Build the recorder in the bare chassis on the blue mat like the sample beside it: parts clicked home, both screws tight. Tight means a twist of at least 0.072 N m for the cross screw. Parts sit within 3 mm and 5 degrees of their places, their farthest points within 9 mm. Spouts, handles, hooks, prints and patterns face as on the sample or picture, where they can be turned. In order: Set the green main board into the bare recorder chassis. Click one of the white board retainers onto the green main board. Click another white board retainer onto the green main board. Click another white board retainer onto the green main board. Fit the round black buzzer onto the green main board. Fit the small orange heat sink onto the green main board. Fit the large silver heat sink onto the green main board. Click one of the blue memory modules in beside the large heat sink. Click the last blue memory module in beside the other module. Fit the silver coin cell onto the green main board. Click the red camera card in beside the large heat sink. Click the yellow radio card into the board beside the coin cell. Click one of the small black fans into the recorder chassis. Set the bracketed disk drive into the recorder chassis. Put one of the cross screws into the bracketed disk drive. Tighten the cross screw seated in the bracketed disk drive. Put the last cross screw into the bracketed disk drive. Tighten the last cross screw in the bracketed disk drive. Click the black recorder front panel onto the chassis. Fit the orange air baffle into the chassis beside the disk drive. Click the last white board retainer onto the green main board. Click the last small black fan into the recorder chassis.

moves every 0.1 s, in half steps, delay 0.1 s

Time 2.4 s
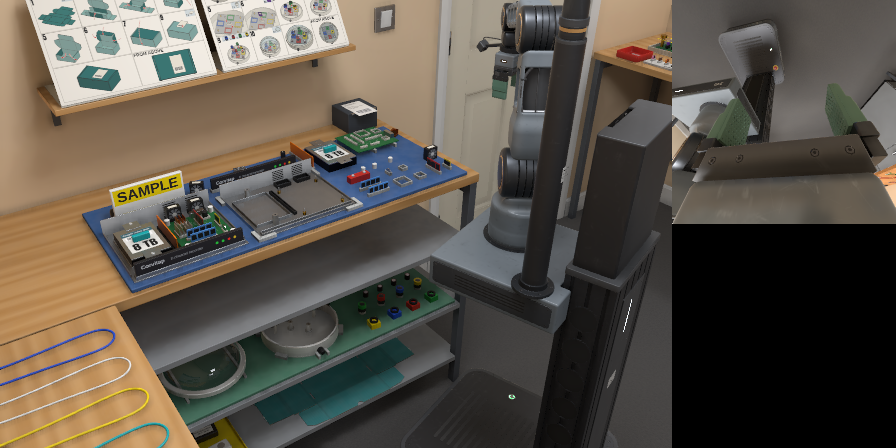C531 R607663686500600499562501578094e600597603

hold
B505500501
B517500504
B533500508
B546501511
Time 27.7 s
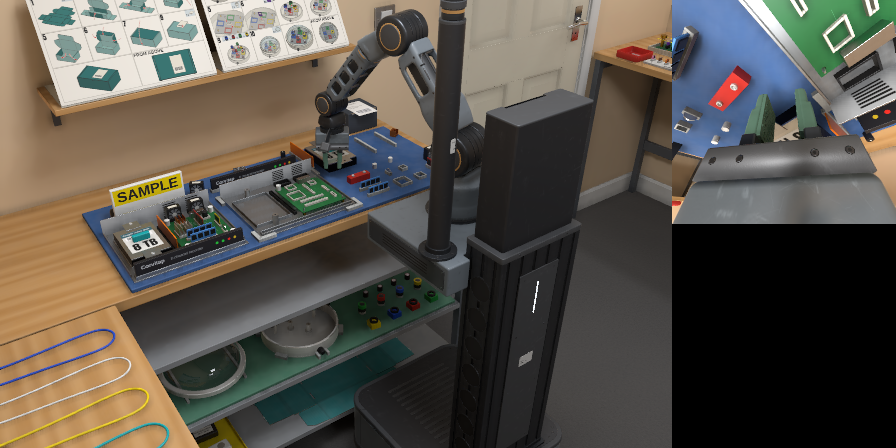C531 R492722701500600499400500505028e535612659

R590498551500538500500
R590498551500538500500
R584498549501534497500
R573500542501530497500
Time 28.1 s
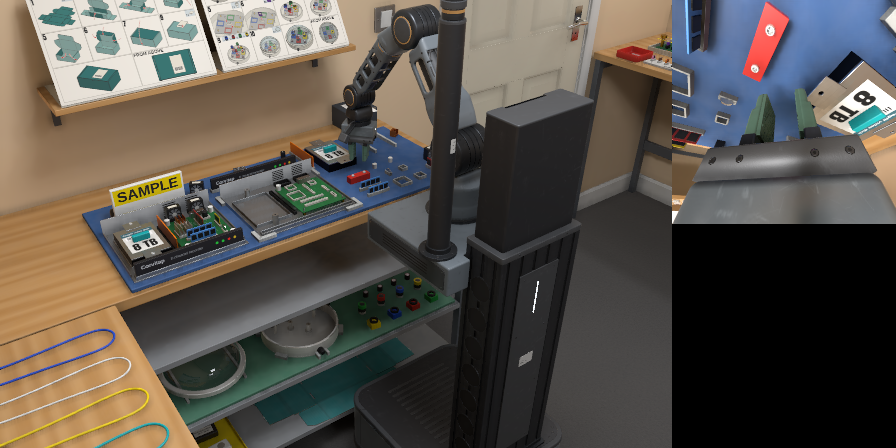C531 R511721712500600499405500533028e544610663

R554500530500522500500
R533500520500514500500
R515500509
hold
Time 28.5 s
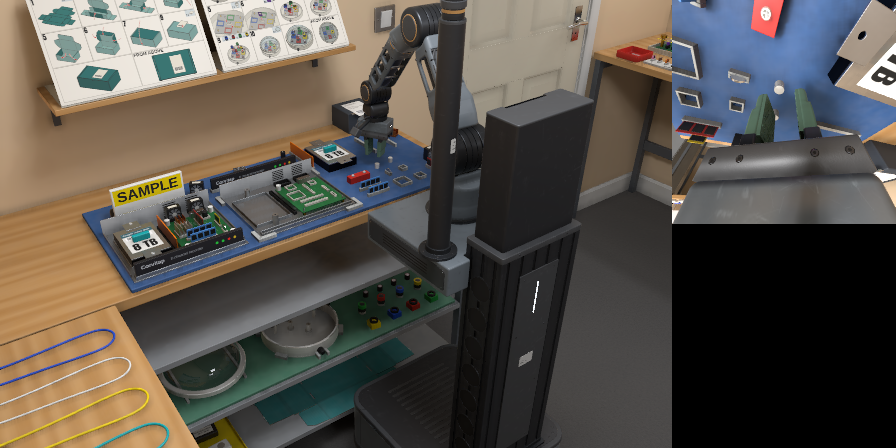C531 R520721716500600499410500544028e547610665

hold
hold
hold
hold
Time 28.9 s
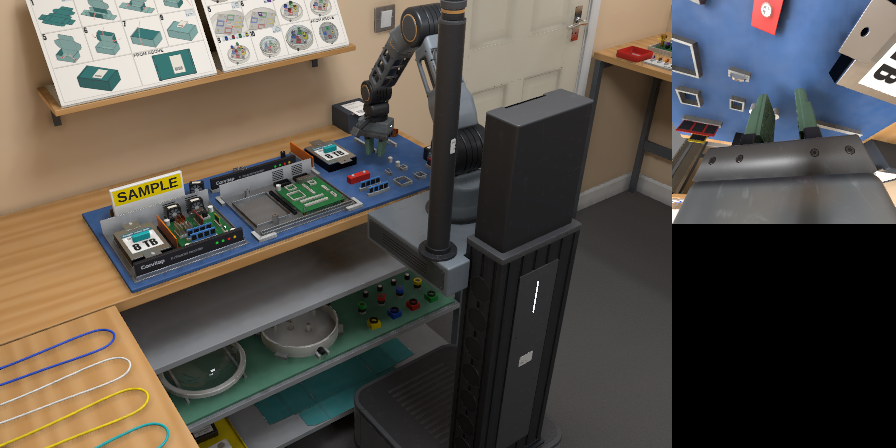C531 R520721716500600499410501544028e547610665

hold
R513500502500506500500
R531500505500512500500
R557500509500518500500
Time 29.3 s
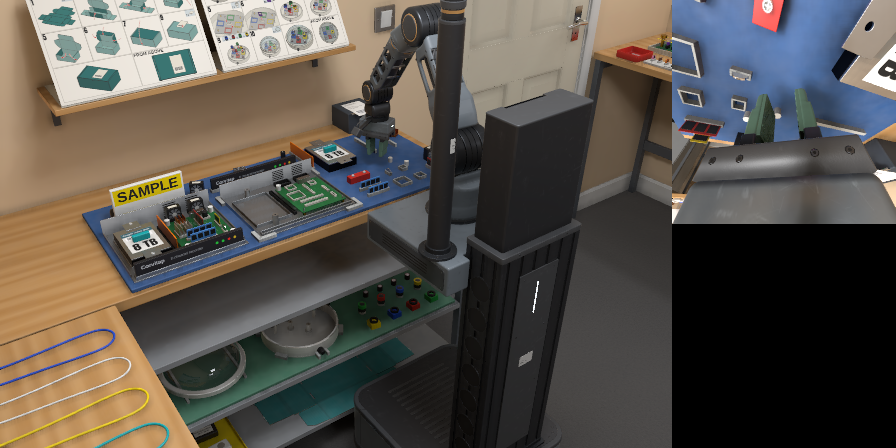C531 R523722717500600499412501547028e549610665

R576500512502524499500
R577500511502526499500
R566498509500522500500
R546500507499516498500
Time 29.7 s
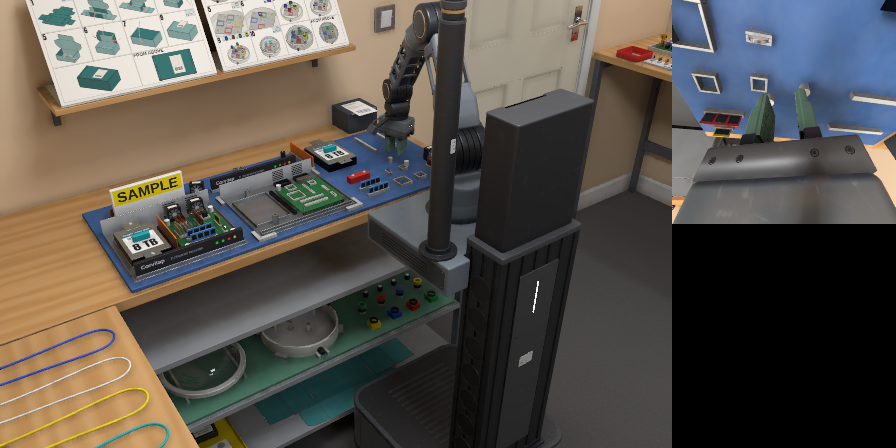C531 R538721719500600499422500562028e555608665

R528500504499510498500
R513500502
hold
hold
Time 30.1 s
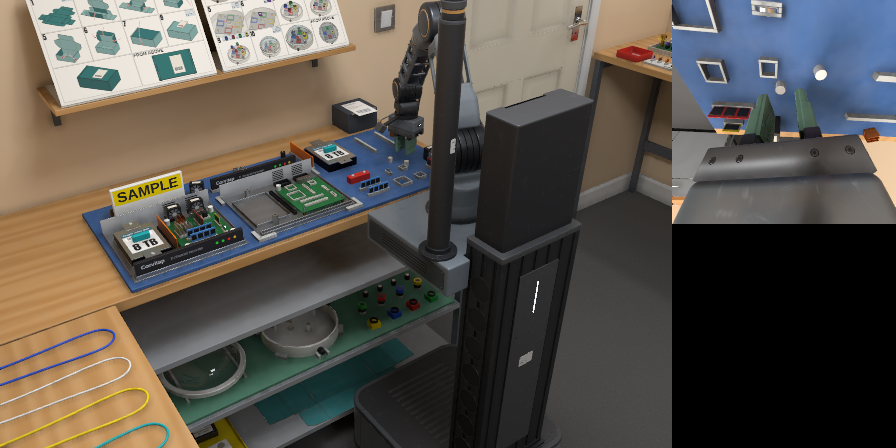C531 R542721720501600499425501566028e557608666

hold
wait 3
R501500502500496500500
R503500501500490500500
R505500501500482500500
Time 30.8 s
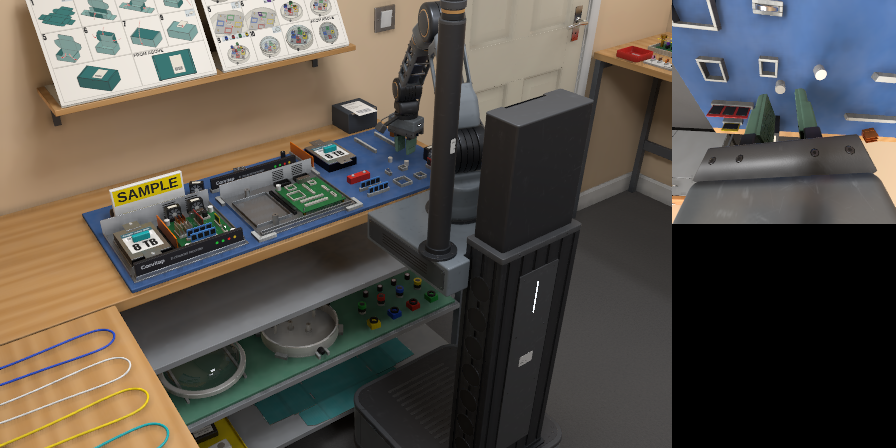C531 R542722720501600499422501563028e557608666

R507500503501474502500
R507500503501474502500
R505500501500478500500
R503498501500484500500
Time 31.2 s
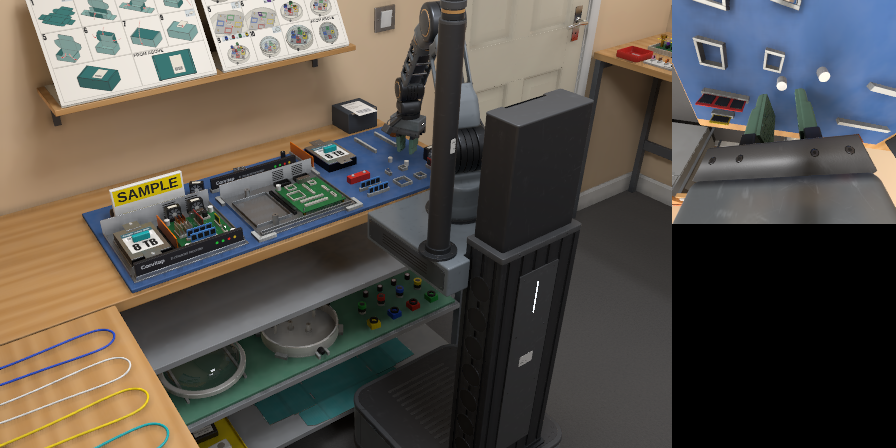C531 R544722720500600499412500548028e558608666

R503498501500490500500
R502500499
hold
hold
hold
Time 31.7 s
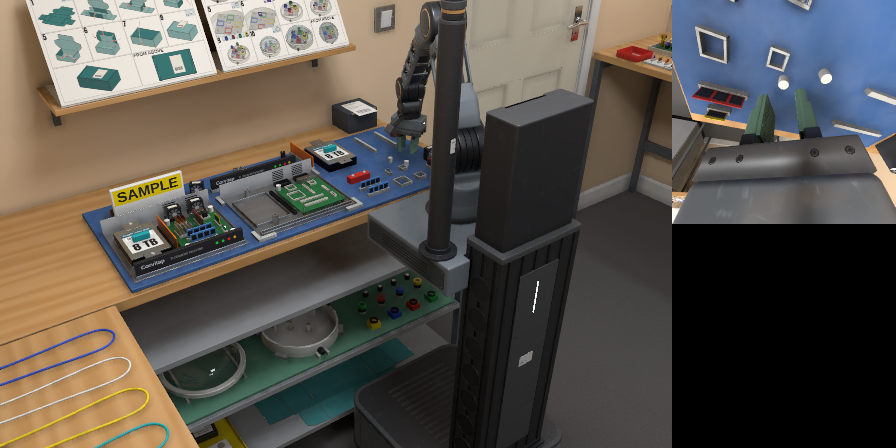C531 R544721720500600499410500544028e558608666

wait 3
R498514497
R497528495
R497536495
R497536495
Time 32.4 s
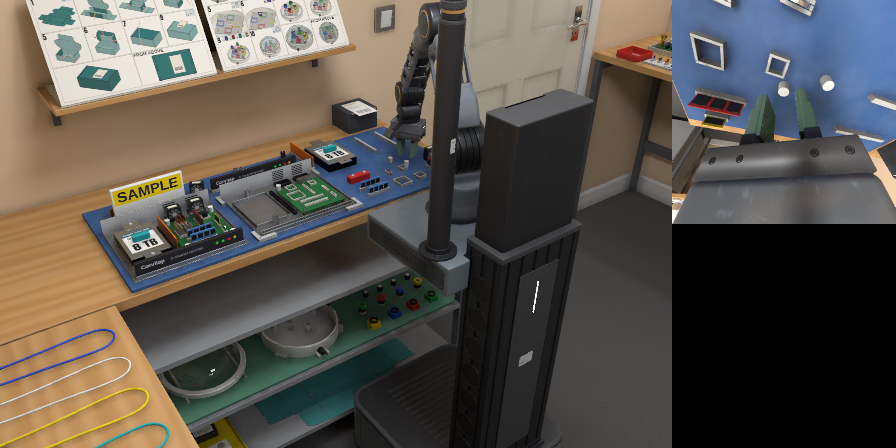C531 R544726720500600499410500544028e557610669

R498530497
R499524498
R500514500
hold
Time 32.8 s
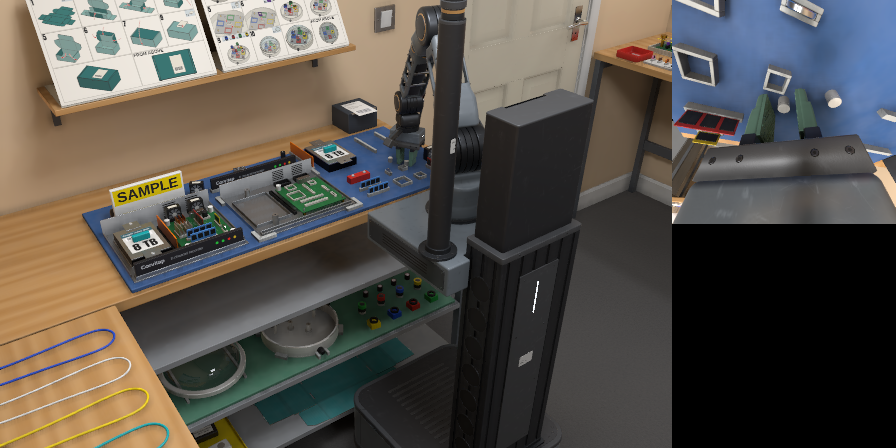C531 R543732719500600499410500544028e556612672

hold
R500498500500500500478
hold
hold
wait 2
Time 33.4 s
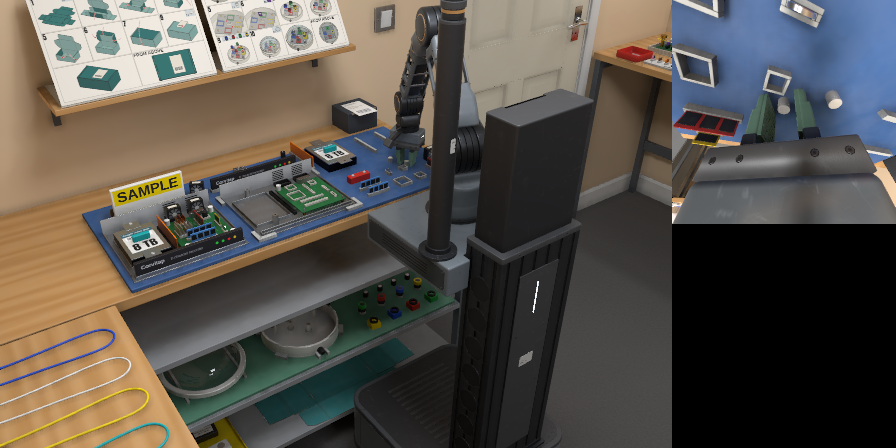C531 R543732719500600499410500544017e556612672

hold
hold
hold
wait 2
R498482497
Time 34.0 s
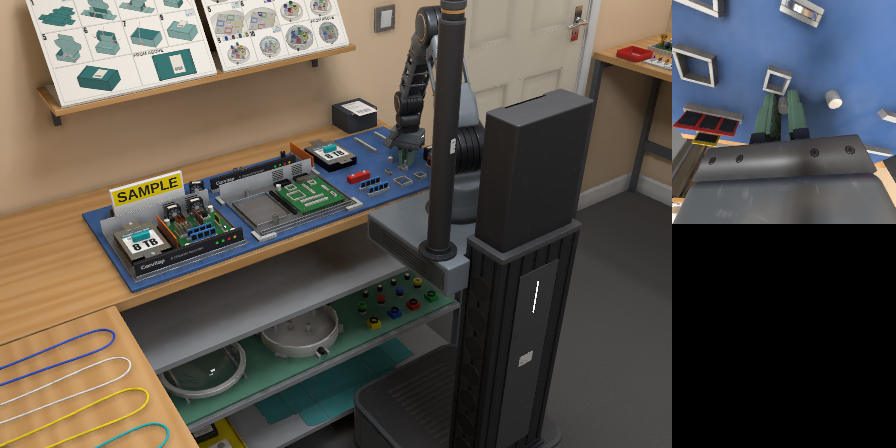C531 R543731719500600499410500544013e556612672

R488464488
R463464462500496500500
R436476438500492500500
R422486426500492500500
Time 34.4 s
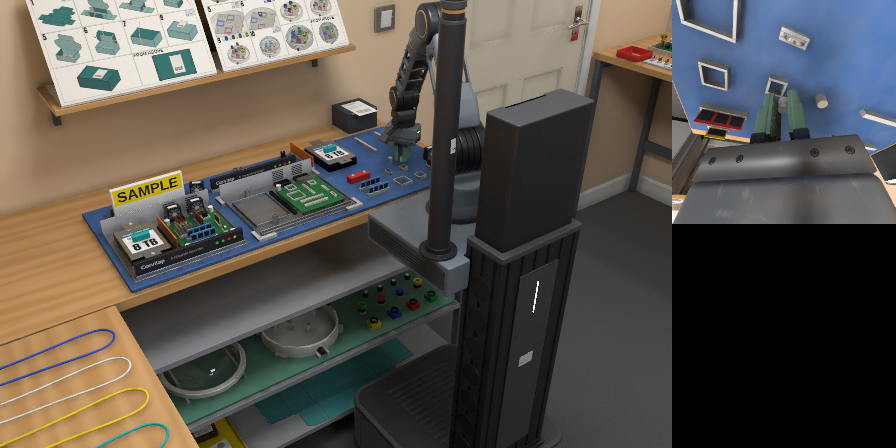C531 R536725711500600500409501541013e554607663

R421490424500492500500
R420492422498492501500
R420492422498492501500
R420492422498492501500
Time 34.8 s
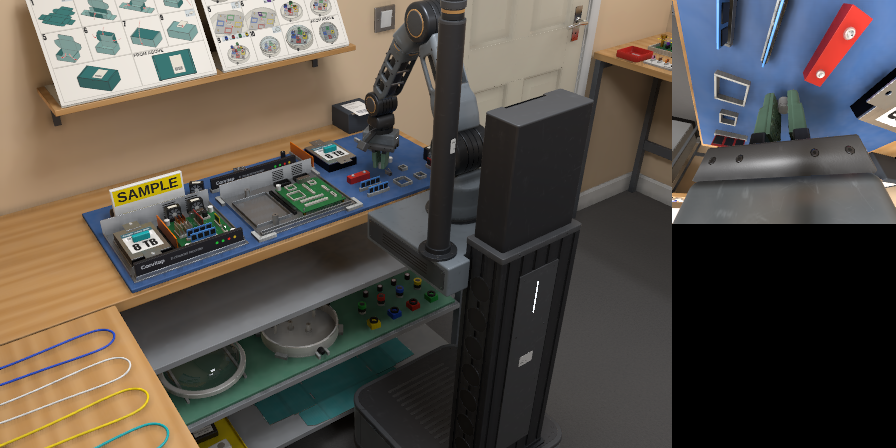C531 R519723695501600500407501536013e548604654

R420492422498492501500
R420492420498492501500
R419492421499492503500
R420492422499492503500
